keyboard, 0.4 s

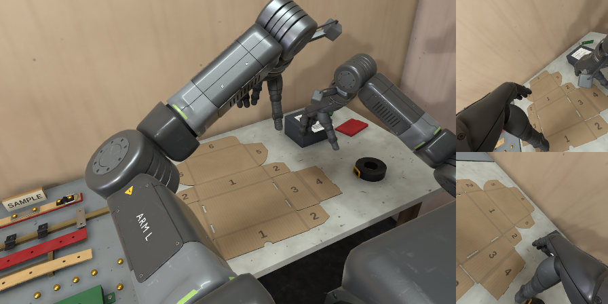R 197 517 750, 8 99 -11, -56 13 82, 96, tips 15 -12 123, 21 106 124, 4 106 125, -13 107 122, -28 104 102. L 43 337 604, 0 100 0, 39 0 -92, 96, tips 15 12 123, 21 -106 124, 4 -106 125, -13 -107 122, -28 -104 102. Base. Camera 658, -6 58 81, 100 10 0

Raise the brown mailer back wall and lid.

R> a2 f3 w5 L> a2 f3 w5 B 2 0 0.2
